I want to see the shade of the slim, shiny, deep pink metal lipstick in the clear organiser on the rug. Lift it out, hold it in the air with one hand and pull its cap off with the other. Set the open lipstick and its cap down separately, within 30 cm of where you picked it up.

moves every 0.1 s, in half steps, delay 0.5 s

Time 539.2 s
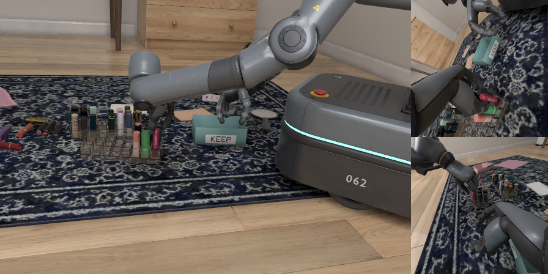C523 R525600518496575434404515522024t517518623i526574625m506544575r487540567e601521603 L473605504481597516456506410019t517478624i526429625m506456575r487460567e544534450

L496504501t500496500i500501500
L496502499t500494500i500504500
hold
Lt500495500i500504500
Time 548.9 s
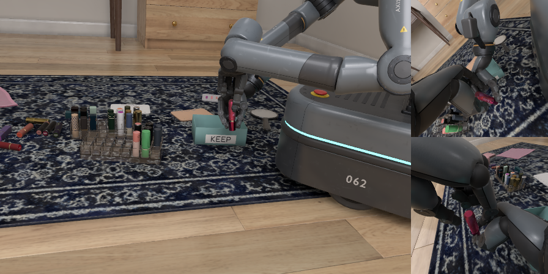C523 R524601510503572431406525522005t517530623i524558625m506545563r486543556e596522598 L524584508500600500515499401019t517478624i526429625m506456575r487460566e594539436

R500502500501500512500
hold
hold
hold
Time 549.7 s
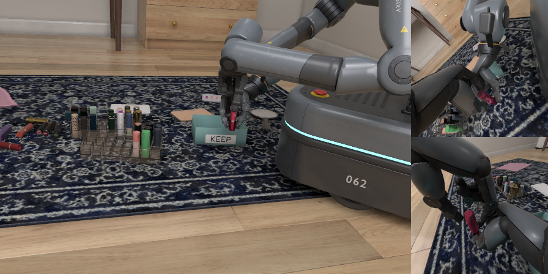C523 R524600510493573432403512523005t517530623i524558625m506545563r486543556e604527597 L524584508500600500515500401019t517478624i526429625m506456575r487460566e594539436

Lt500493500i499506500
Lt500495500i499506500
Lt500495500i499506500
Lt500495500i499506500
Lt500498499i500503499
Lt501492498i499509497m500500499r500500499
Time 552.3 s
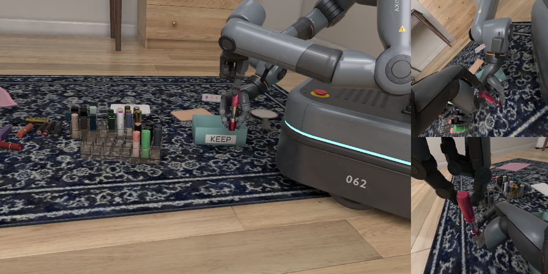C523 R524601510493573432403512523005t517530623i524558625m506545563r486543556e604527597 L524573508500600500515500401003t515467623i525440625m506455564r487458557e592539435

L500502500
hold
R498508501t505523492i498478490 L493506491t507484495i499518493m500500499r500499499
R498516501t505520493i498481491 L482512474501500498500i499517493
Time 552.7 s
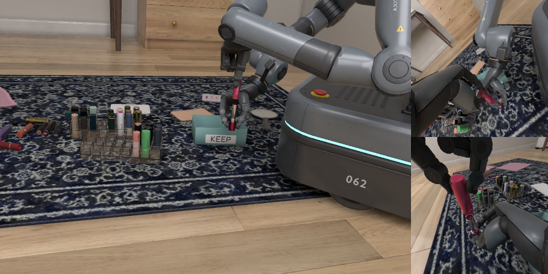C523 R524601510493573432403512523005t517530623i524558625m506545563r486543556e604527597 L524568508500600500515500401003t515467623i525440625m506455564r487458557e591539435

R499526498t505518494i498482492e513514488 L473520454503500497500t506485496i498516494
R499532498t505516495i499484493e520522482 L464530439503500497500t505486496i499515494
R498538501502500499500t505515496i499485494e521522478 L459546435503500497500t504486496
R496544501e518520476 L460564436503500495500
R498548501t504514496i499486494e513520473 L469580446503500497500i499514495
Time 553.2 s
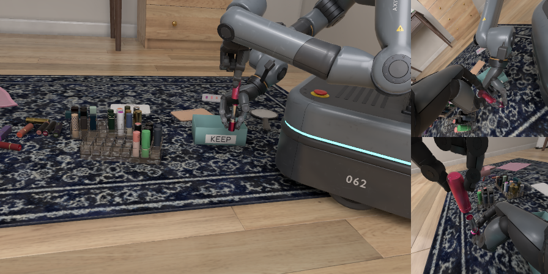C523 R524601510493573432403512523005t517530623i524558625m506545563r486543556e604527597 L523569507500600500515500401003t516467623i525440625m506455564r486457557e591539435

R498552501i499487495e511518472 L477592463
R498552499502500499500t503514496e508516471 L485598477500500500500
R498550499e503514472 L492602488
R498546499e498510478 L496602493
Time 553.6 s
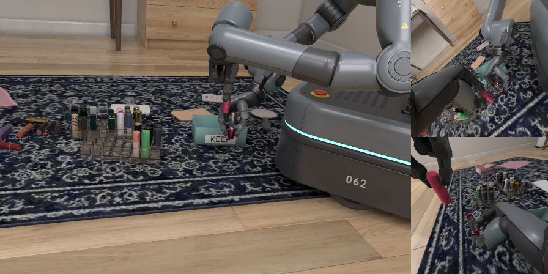C523 R524608510493574433403512523006t518529623i525558625m506545563r486543556e605530593 L515576494503600503515502401004t517468624i525440625m506455563r486457556e590538431

R498540499i499487495e497506480 L497596497
R498534499t503513496 L499582496
R498530499 L499564496
R498526499502500499500t503513497 L499544498
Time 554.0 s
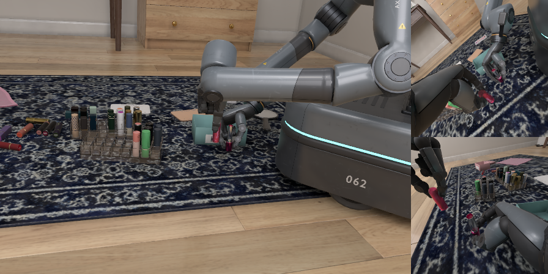C523 R524618510493575434403512523006t518529623i525559625m506545563r486543556e604533587 L511595487504600504515503401004t517468624i525440625m506455563r486457556e588538432

R498524499 L500528500
R496520501 L498518501
R496516499 L498512501
R498512499
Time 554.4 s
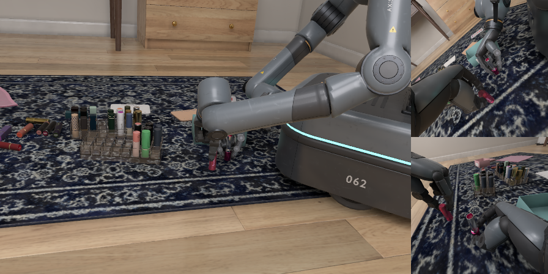C523 R523625510493575434403511523006t518529623i525559625m506545563r486543556e600532582 L510614486504600504515503401004t517468624i525440625m506455563r486457556e586540437

R498510499 L500504500
hold
hold
R498508501t501507498i499494498 Lt501493498i499507498
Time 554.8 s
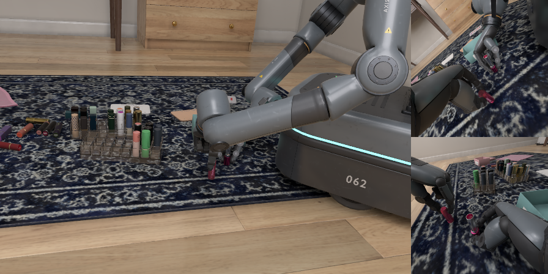C523 R523628510493575435403511523006t518529623i525558625m506545563r486543556e598532579 L510620485504600504515503401004t517468624i525440625m506455563r486457556e584541438

Rt499500500i500499500 L500502500t500501500i500501500
Rt500499500i500501500 Li500499500
Rt500498500i500501500 Lt500501500i500499500
R498506499t500498500i500502500 L500502500t500502500i500498500
R498502499498500499500t500497500i500503500 L500500500i500497500
R496490501t500493500i501510500m500499504r500499504 L501490502t501508500i501492500m500501504r500501504
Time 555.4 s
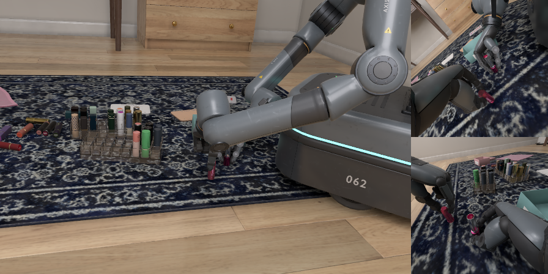C523 R523628510493575435403511523006t518529624i525559625m506545563r486543556e597532579 L510620485504600504515503401004t517468624i525440625m506455563r486457556e584541438

R497476505t500488500i502515500m500498507r500497506 L501478502t500512500i501487500m500500506r500503506
R500454508t500484500i502518500m500498507r500498507 L498462501t500516500i501484500m500499507r500502507
R500436516t499487500i501515500m500500506r500499506 L498446501t500515500i502486500m500500506r500501506e521494486
R500422531t499493500m500501505r500500505 L500432500t500510500m500501505r500500504
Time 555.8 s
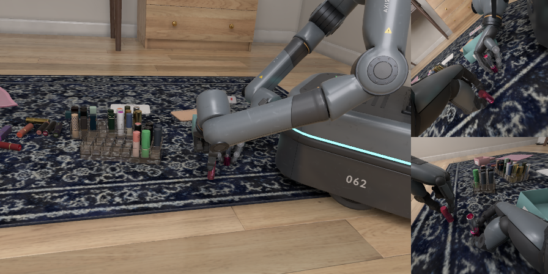C523 R524628510493576435403511523010t518526624i525561625m506545563r486543556e598532579 L510620485504600504515503401007t517471624i525438625m506455563r486457556e584541438

R501420541 L500424500m500501504r500500503
R503430547 L498428501
R503444549 L498440501
R505462540 L498456501
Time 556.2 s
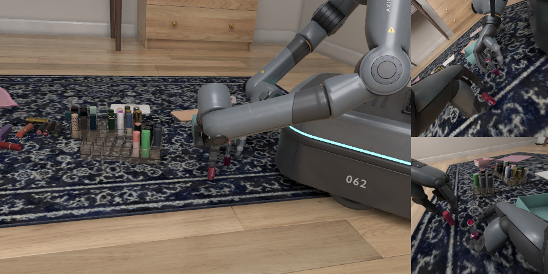C523 R524622511494575434403512523027t518515624i526575625m506543570r487540562e602533584 L510614486504600504515503401025t517482624i526425626m506455569r487460562e585540436

R501476527 L500470500
R500490515 L500488500
hold
hold
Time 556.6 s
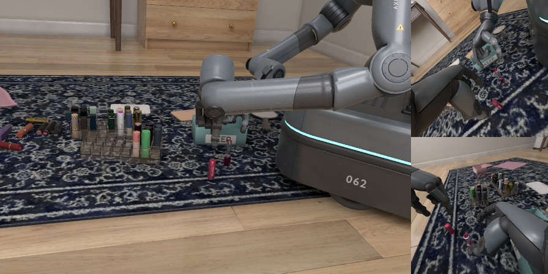C523 R524605519493575435403512523039t517508624i527584625m506544574r487540566e611530598 L510599485504600504515503401038t517492624i527417625m506456574r487460566e588538433

hold
L501502502
hold
hold
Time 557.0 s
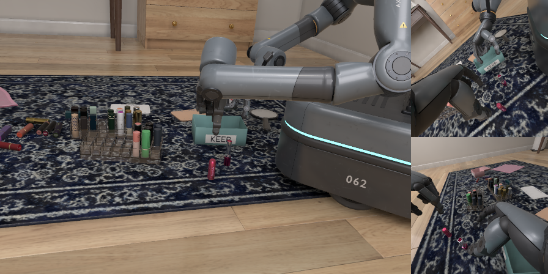C523 R525598525493575434403512523039t517508624i527584625m506544574r487540566e612525605 L510591485504600504515503401039t517492624i527416625m506456575r487460567e588537431

hold
hold
hold
hold
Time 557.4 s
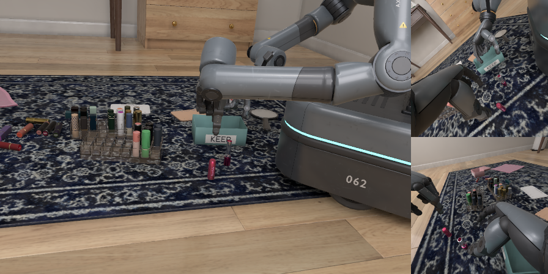C523 R525598525493575434403512523039t517508624i527584625m506544574r487540566e612525605 L510591485504600504515503401039t517492624i527416625m506456575r487460567e588537431

hold
hold
hold
hold
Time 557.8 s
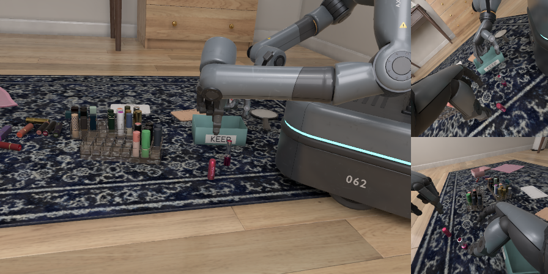C523 R525598525493575434403512523039t517508624i527584625m506544574r487540566e612525605 L511591486504600504515503401039t517492624i527416625m506456575r487460567e588537431

done
